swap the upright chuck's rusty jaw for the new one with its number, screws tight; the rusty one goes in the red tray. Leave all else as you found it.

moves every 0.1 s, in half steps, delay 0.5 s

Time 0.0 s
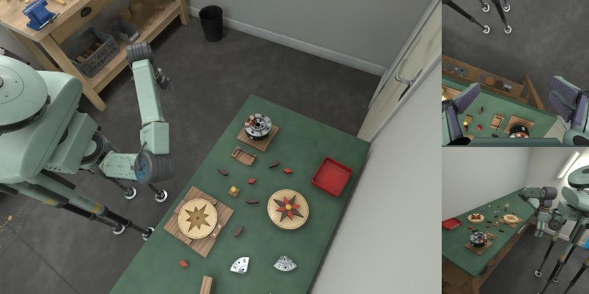C561 R424697410500600500517500599120e435668326

hold
B500501500
B501503499
B503507497
B504510495
B505514494
B506517493
B508521492
B509524490
B510526489
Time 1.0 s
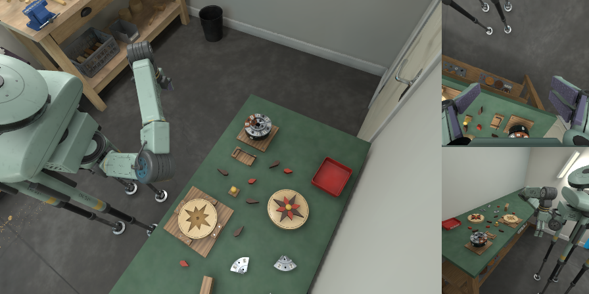C561 R425697411500600500518500598120e436668328

B511529488
B512532487
B513535486
B514537484
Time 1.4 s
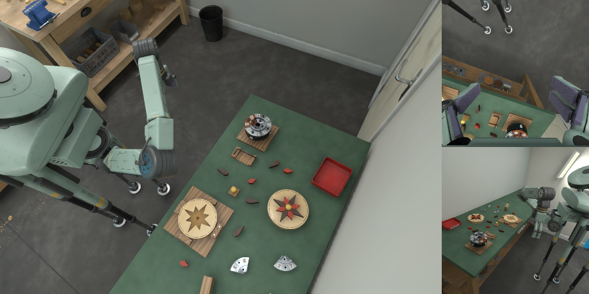C561 R430697415500600500520500598120e439668332

B514538484
B515540483
B516542482
B517543482
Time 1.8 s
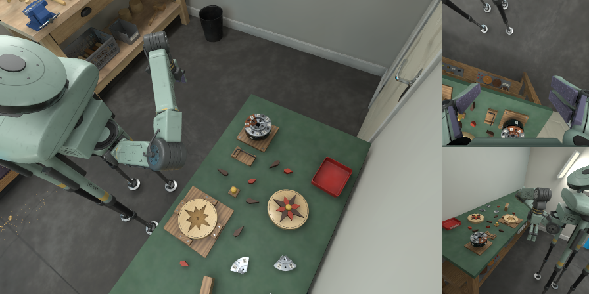C561 R438697422500600500523500597120e445668339

B518545481
B517546481
B517546481
B518547480
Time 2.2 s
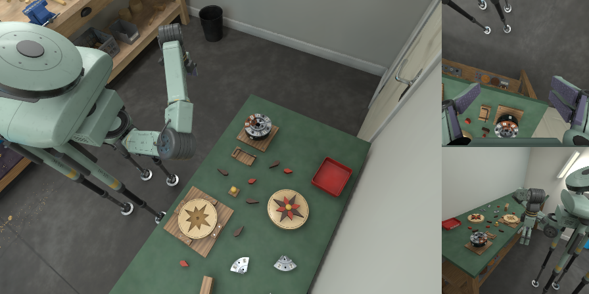C561 R450697431500600500528500596120e453668348

B518546480
B518547480
B517546481
B517546481
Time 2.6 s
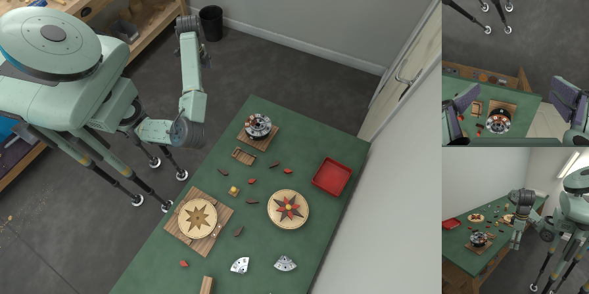C561 R464697440500600500533500594120e462668357

B517545481
B517544482
B516541483
B516540483
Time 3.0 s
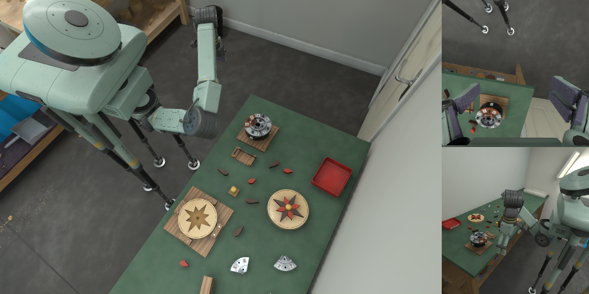C561 R478697449500600500539500592120e472668366

B515539483
B514536485
B513534486
B512532487
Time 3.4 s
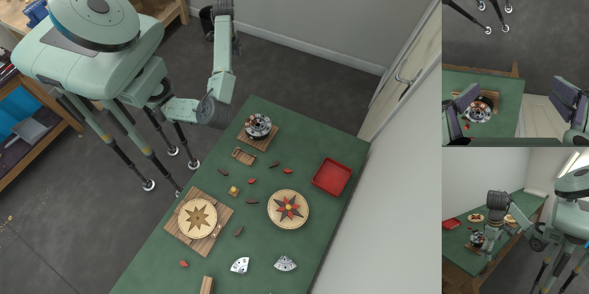C561 R493697457500600500543500590120e482668374

B510529488
B509526489
B508523491
B508520492
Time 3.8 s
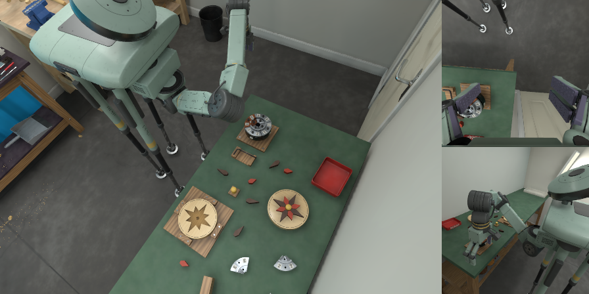C561 R506697462500600500548500588120e491668380

B507517493
B505514494
B503510495
B502506497
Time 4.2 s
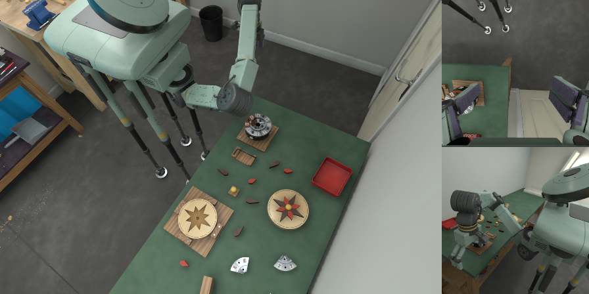C561 R515697466500600500551500586120e497668384

hold
hold
hold
hold
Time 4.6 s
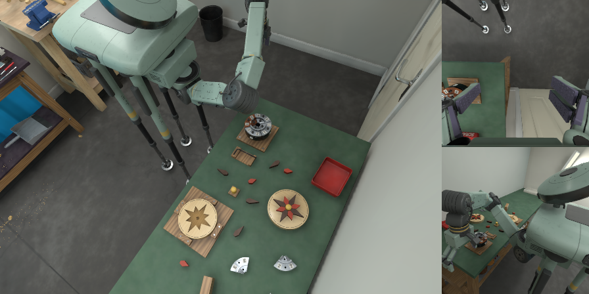C561 R521697468500600500552500585120e501668386

hold
R496502483500500500460
R491502461500500500460
R485504428500500500460
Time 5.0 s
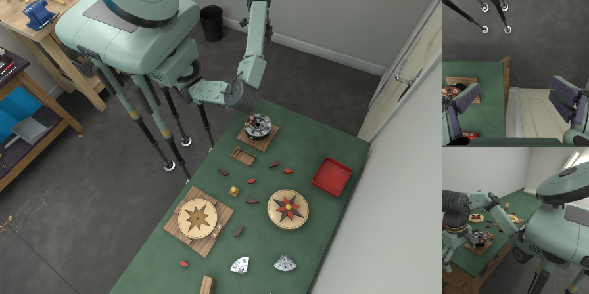C561 R522697468500600500553500585120e501668386

R481506404500500500460e443538430
R477508385500500500460e406526421
R476506381500502502460e377508424
R475506378498502501460e361500436
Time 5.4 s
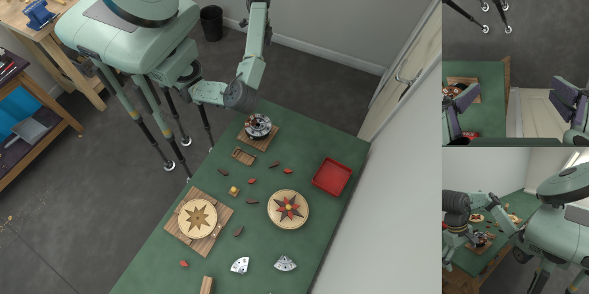C561 R521698465500600500552500585118e499670383

R475508376498500500460e356502450
R475508378498500500460e361506463
R475506378500500502460e366504477
R475506378500500502463e373502489
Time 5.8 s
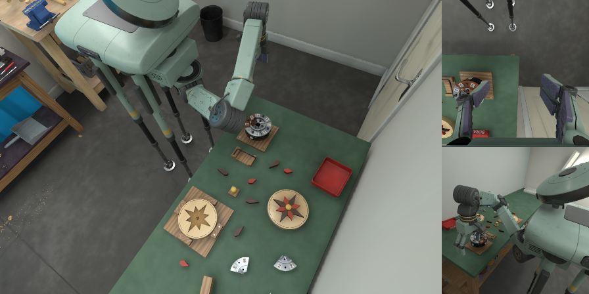C561 R517699443500600501553499585085e482675368

R476508374e376498502
R475508376498502500500e386492513
R477506379e406500514
R476506383e423496518
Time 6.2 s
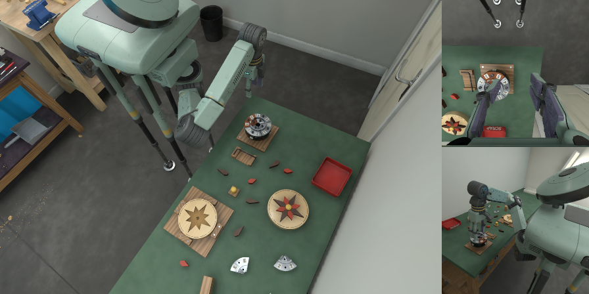C561 R511700417500600501553499585048e453677359

R478508389e441502514
R484504418e459494515
R491502446e471484516
R497502472e484484513
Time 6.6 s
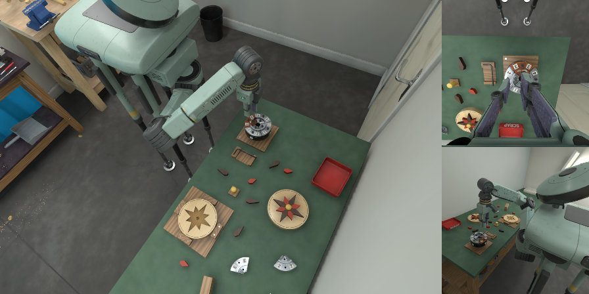C561 R506702392500600501554499584020e429677360

hold
R500500498
hold
hold
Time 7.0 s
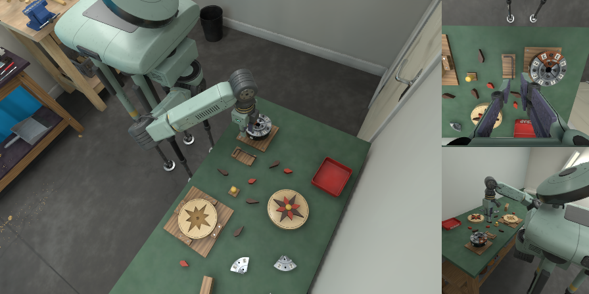C561 R502703374500600501554499584020e419676363

hold
R502512500
R501528502
R500552502
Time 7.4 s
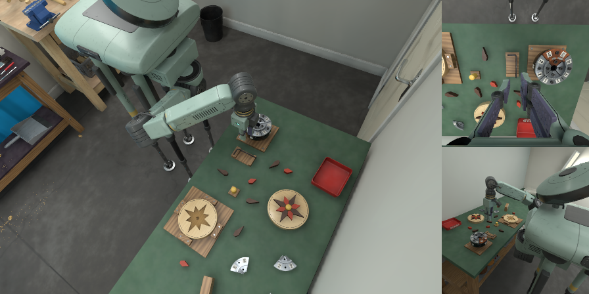C561 R502703372500600500554500584020e419675364

R500570502
R500584500e484538490
R500590502498502500500e484536492
R500588502e486540490
R500578502e490536491
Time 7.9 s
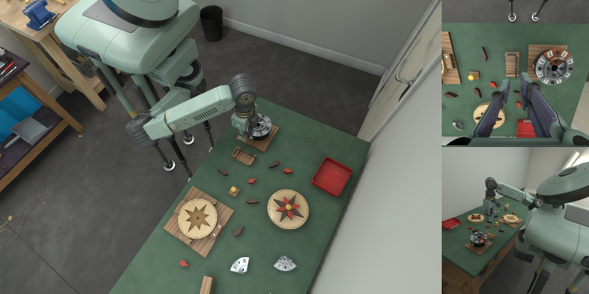C561 R503707373500600500554500584020e418678363

R500560502
R500536502
R500516500
hold
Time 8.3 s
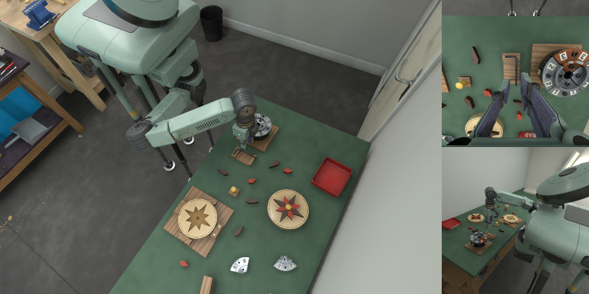C561 R502725373500600499554501584020e415686361

hold
hold
R500506500
R501512502
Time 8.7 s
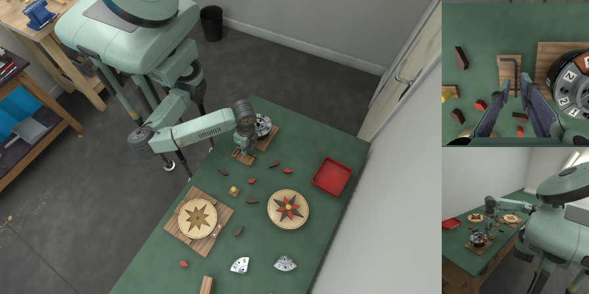C561 R502736373500600499554501584020e414690360

R501518502
R500522502
R500526500
R500524500
R500518500
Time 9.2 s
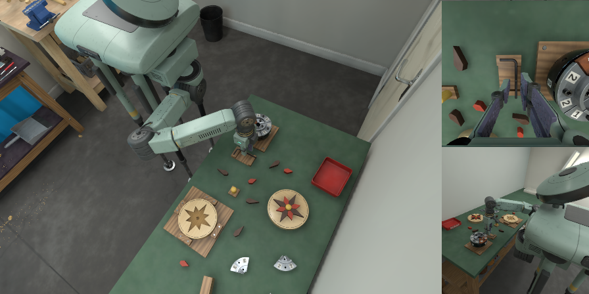C561 R502737373500600499554501584020e414690360

R500510500
R500504500
R500502500500500500480
hold
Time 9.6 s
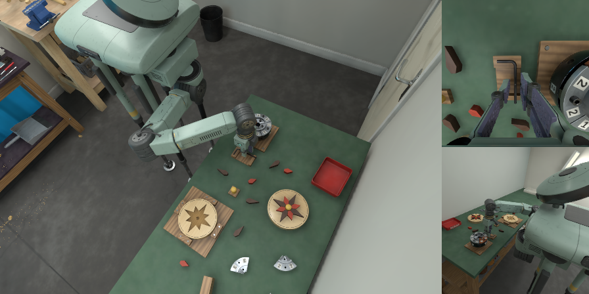C561 R503741374500600499554501584020e414693359

hold
hold
hold
hold
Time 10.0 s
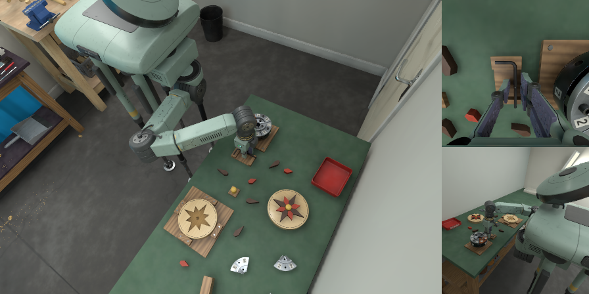C561 R503743374500600499554501584020e414693359

hold
hold
hold
hold
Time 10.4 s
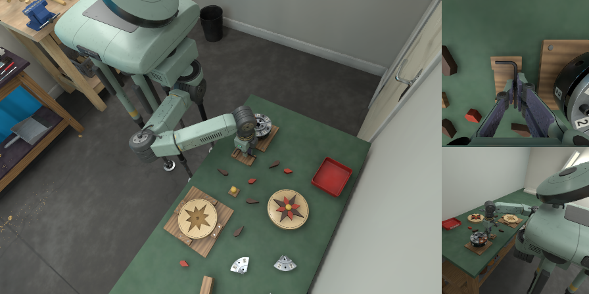C561 R503743374500600499554501584005e414694359

hold
R500492500
R500482500
R500456500
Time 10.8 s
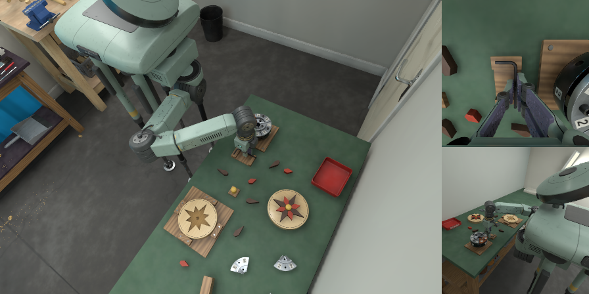C561 R503743374500600499554501584005e414694359

R500432500
R500410502500504500500
R501404504498514500500e508442516
R503422513492536500500e504426526
R503450521486560499500e503430528
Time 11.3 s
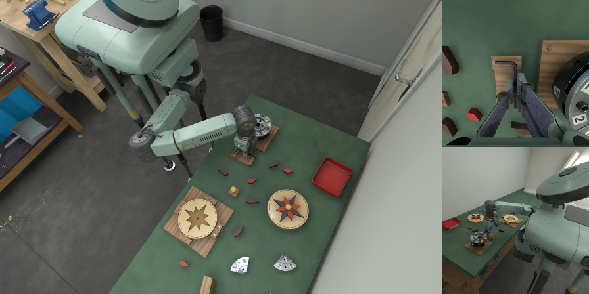C561 R503741374500600499554501584005e414692359

R503476530481584495500e511458515
R502494532478594490500e521488497
R504502532477598486500e526492494
R504500534476600482500e533488494
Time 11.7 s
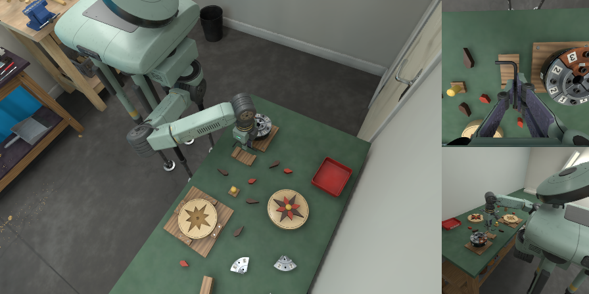C561 R503723374500600498560501580005e416680363

R502500533477600476500e535484499
R502500533476600471500e542486496
R504500534475600467500e545478501
R503500536476596463500e548470508
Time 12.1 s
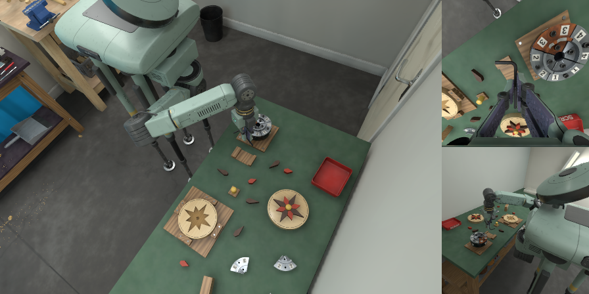C561 R503718380500599483595506531005e419674364

R504498534475594459500e552472505
R504498534476592455500e560474507
R502502532477588453500e555464518
R503504530478580455500e546450530
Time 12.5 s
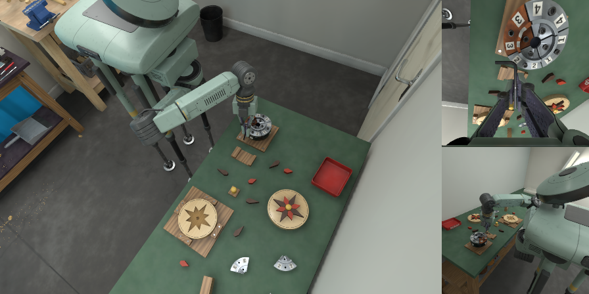C561 R504718387499594466591487462005e428670364

R500506523484560463500e537466524
R500512516490538475500e533488508
R500514506495520486500e523500500
R501510502e511502499
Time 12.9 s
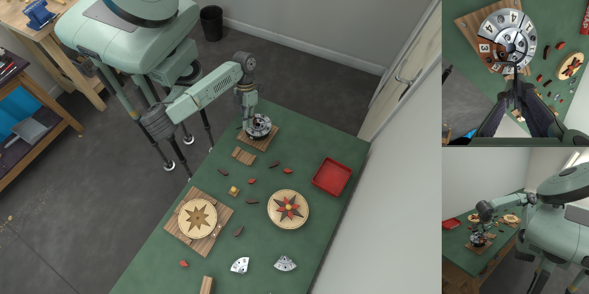C561 R505718394499587450541455421005e439663366

R500504500
hold
hold
hold
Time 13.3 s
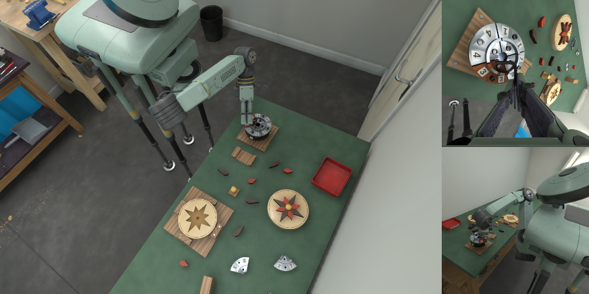C561 R505720399498581442498442419005e445659369

R500508500498500500500e510508494
R500516500e515516489
R500514500e513514491
hold
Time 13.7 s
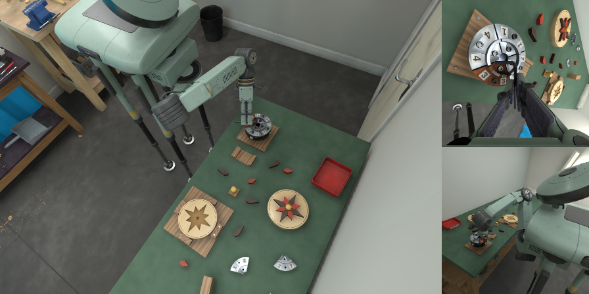C561 R505721399497581442496442419005e446659369

R500498506
R501498513504500499500
R500494515515500500500
R501490511525500498500
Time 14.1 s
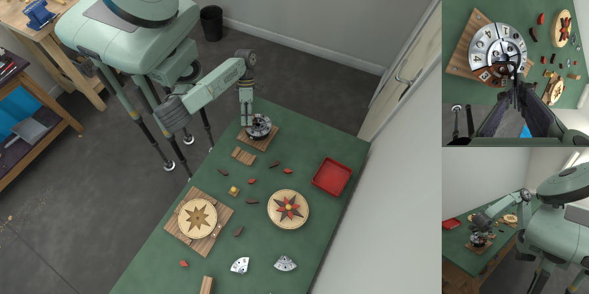C561 R505723399497581441496441419005e448661367

R501488511533500498500
R500490510535500499500
R500492508535500499500
R500494508535500499500
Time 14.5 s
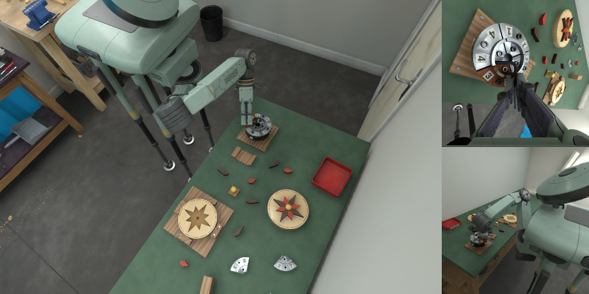C561 R505722401498583444496444417005e448662367

R501494513537498499500
R500494515537498499500e471542484
R500496515535498499500e469532490
R501498513532500498500e468524494
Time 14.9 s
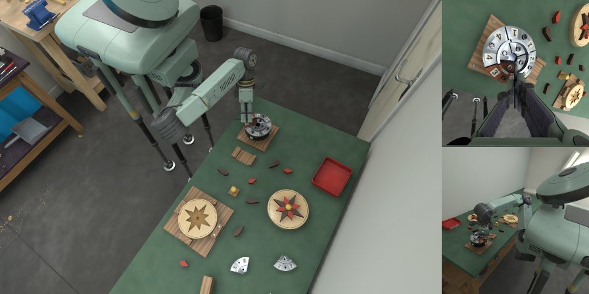C561 R505720402498594466495466406004e441672361

R502498509519500499500e480512497
R501498502508500500500e491500502
R503498497e495490505
R508498494e494484507
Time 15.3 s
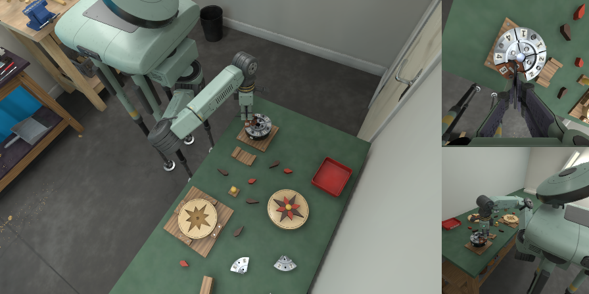C561 R505719405500600491495491401004e435681358

Re497486505
hold
hold
hold
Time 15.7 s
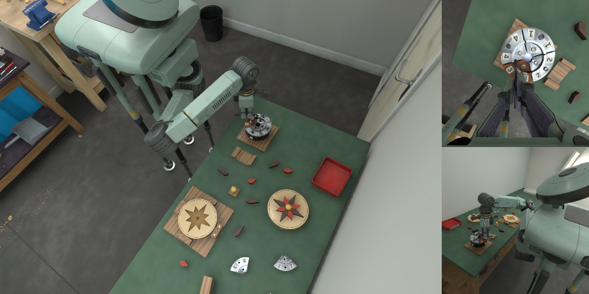C561 R506719406500600500495500400004e432681358

hold
R500502500
hold
R500504500
R500504500
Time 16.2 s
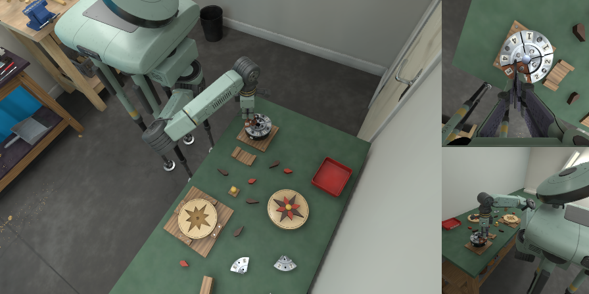C561 R506719405500600500495500400004e432680359

R500506500
R500506500
R500500500
hold
hold
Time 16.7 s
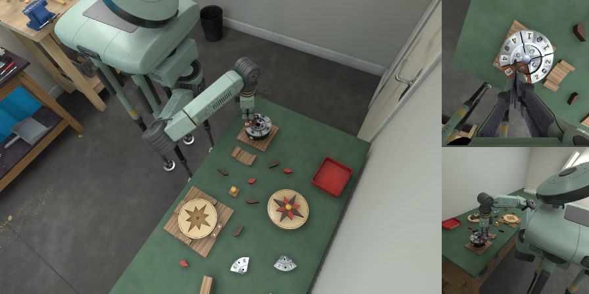C561 R506719405500600500495500400004e432680359

hold
hold
hold
R500490500
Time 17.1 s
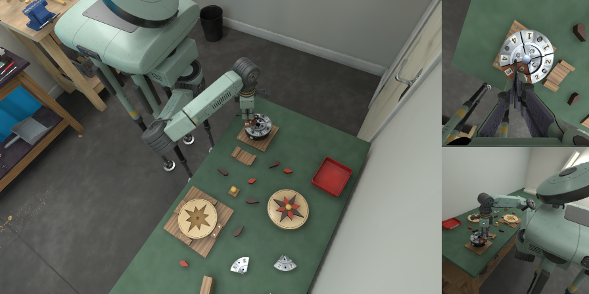C561 R506719405500600500495500400004e432680359

R500482500
R500478500
R500478500500504500500
R501486504500520500500
R499496512500544500500
R501500521500572500500e489464518
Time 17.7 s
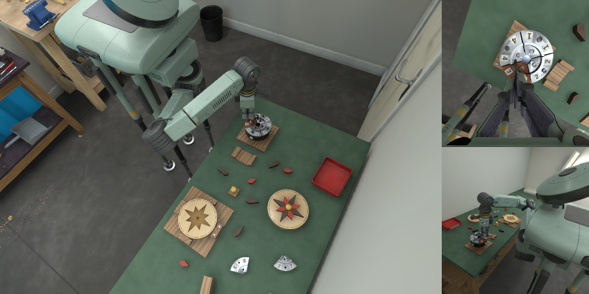C561 R506718405500600500495500400004e432679359

R504500524502596499500e504480509
R511500523502606499500e518494500
R516500520502610500500e528498497
R521500516500612500500e534500496
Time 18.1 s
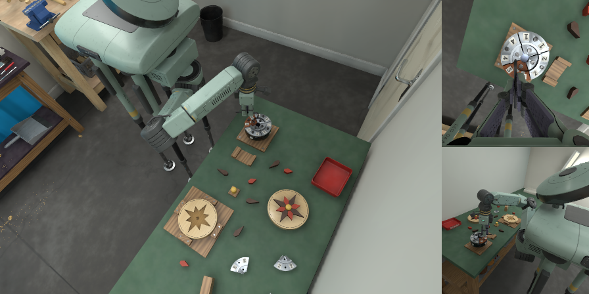C561 R506715406500600500480500402004e431674361

R523500508500604500500e533504494
R522504503500588500500e524504494
R515508500500564498500e517506496
R509510498500538498500e514514493
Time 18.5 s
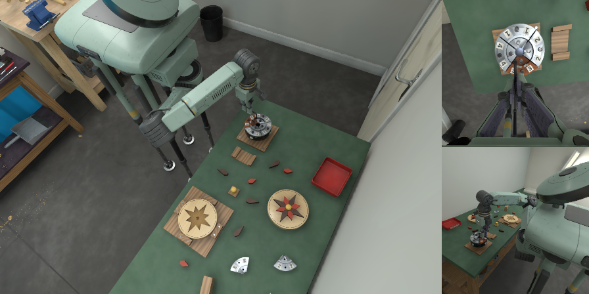C561 R508715411500600501420501440004e434671362

R502510499e513520491
R500506500500502500500e510516492
hold
R500500500
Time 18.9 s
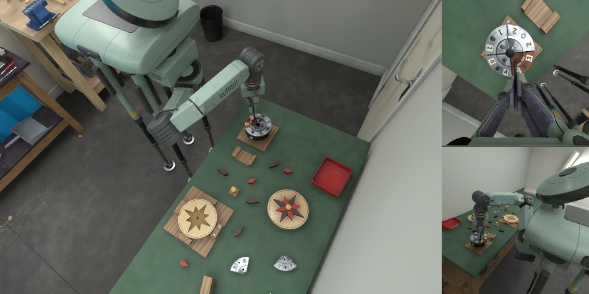C561 R512716412501600500400501498004e439672361

hold
hold
R500502500
R500504500
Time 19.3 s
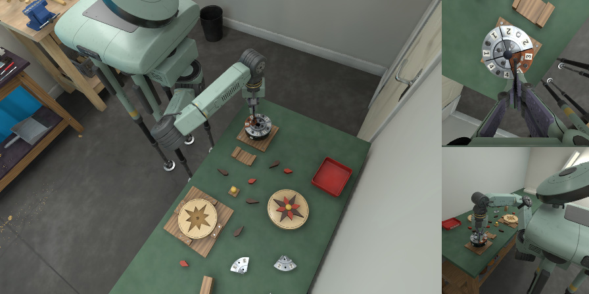C561 R513717412501600500400501505004e441675360

R500506500
R500506500
R500506500
R500504500
hold
R500502500
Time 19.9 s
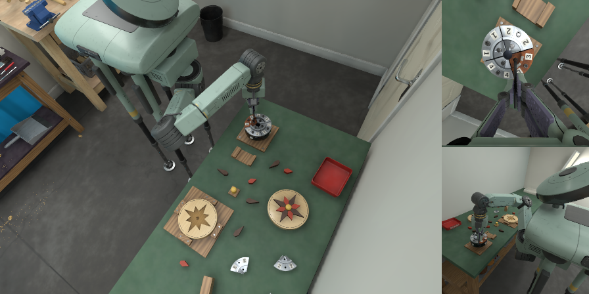C561 R513718412501600500400501505004e441675359

hold
hold
R492500500500474500500
R482500500500446500500
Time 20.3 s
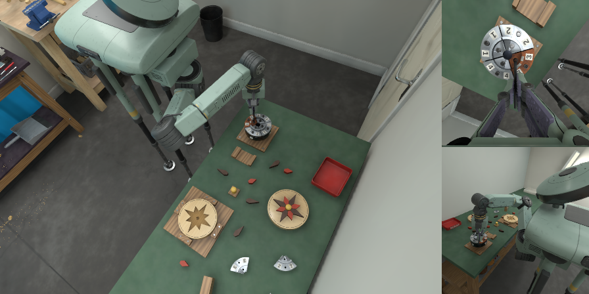C561 R513719412501600500400501505004e441676359

R471500493500416500500e492544484
R466500487500396502500e475528492
R466500479500388502500e464522495
R472500472500388502500e470526495
R477500467500390502500e472526495
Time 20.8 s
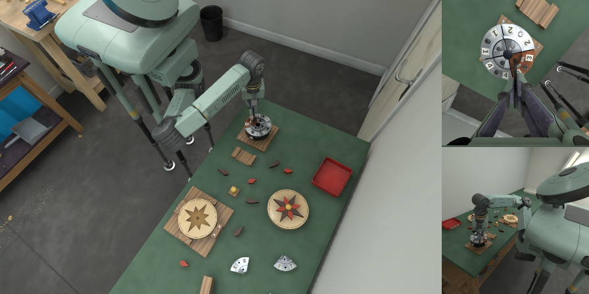C561 R511719412501600500401501487004e441679358

R484500463498390501500e471512501
R491500461498388500500e470506503
R500500459498386500500e474498506
R508500461498390500500e480488507
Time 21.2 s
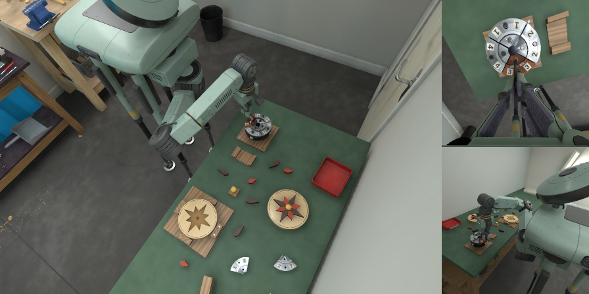C561 R504719408501600501439501421004e435686356

R515500465498390500500e485476511
R523500467498386500500e493470511
R530500470498384500500e499464512
R534500478497384497500e516480504
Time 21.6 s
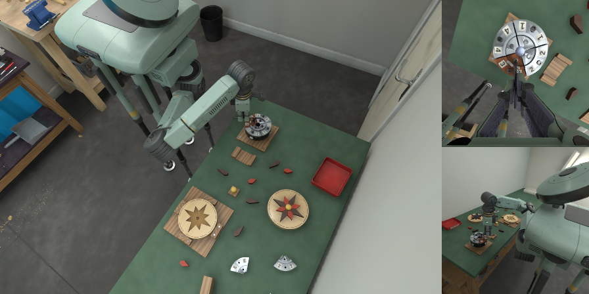C561 R502719400500600501514501401004e429688356

R539500485499384498500e527490499
R541500494499384498500e539502493
R541500502499384498500e541502494
R541500510499382498500e544496497
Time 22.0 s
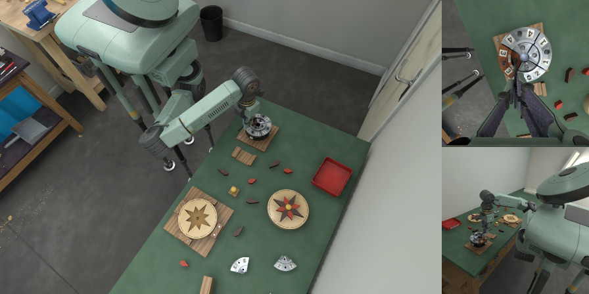C561 R506719393498600501582502442004e428683358

R538500520498382500500e547500495
R532500527499382498500e544502497
R525500531500384498500e540510496
R517500537500382498500e531496501
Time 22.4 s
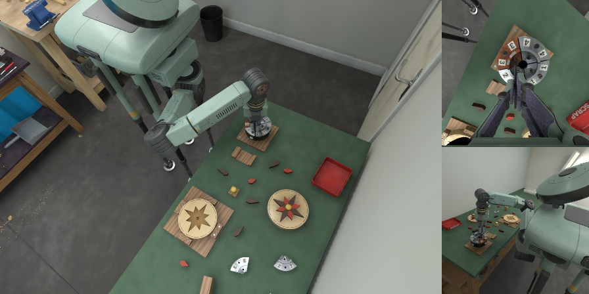C561 R515719391499600499598501521004e435682357

R511500540500382500500e533508498
R503500536500398500500e533522494
R499500529502418500500e531532491
R496498517502448499500
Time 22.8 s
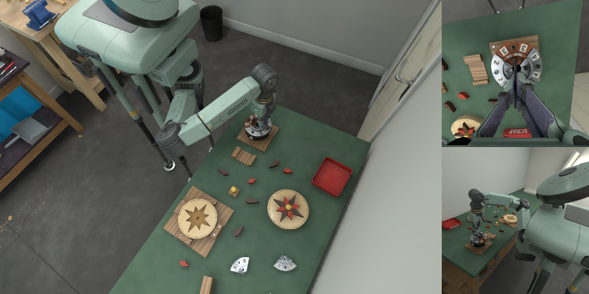C561 R521719396500600499549501587004e444682357

R498492508
R501492494502514500500
R504492483502548500500
R503496472500580500500
